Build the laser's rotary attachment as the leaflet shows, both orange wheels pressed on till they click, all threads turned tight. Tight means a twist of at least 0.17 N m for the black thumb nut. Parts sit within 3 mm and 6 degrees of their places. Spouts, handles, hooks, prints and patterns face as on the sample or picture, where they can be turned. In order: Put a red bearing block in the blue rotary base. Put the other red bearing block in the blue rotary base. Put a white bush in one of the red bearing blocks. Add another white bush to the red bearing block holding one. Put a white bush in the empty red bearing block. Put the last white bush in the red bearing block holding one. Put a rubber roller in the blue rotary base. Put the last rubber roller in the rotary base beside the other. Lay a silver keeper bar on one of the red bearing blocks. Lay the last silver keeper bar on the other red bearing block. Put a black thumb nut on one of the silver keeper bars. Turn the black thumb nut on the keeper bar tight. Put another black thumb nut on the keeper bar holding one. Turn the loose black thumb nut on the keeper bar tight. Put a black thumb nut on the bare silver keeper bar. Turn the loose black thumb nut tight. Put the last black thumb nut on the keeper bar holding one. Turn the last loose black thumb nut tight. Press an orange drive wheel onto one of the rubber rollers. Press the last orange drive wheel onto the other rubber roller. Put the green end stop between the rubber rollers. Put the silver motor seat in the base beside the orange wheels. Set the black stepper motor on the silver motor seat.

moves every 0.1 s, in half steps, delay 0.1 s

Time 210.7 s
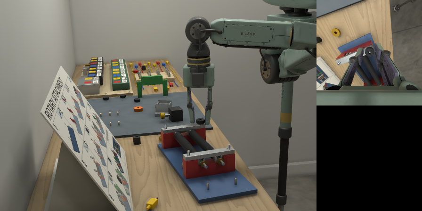C517 R529602543500600500600500505031e619552543

R500500500500384500500e503502499
R500500500500384500500e503492503
R500500500500386500500e502498501
R500500500500386500500e502498501
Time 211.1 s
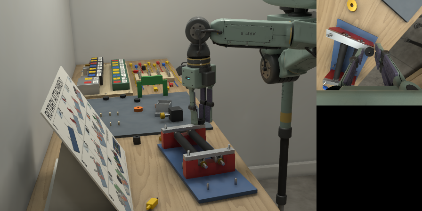C517 R529601543500600500563500577031e619552543

R500500500500386500500e501504498
R500500500500384500500e502498501
R500500500500384500500e501504498
R502500501500386500500e502500501
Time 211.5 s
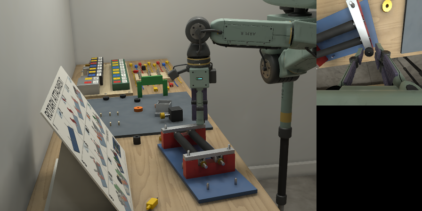C517 R529602543500600500486500599031e619552543

R500500500500386500500e501506498
R500500500500386500500e500500500
R500500500500384500500e499504497
R500500500500384500500
